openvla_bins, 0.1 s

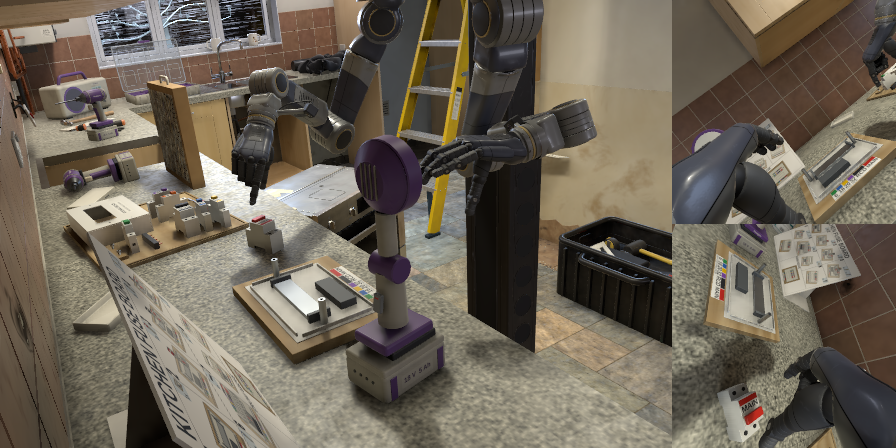R -167 -71 1184, -11 91 40, -10 39 -92, 52, tips 15 0 124, 15 92 127, 6 43 74, -10 40 66, -22 39 60. L 182 -53 921, -54 82 17, 81 46 38, 96, tips 15 12 123, 21 -106 124, 4 -106 125, -13 -107 122, -28 -104 102. Base. Camera 1402, -10 -92 -37

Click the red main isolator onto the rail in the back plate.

127 128 129 126 112 117 126 128 128 128 128 125 128 128 128 128 128 128 128 128 128 128 128 128 128 128 128 128 255 128 128 128 128 128 128 128 128 128 128 128 128 128 128 128 128 128 128
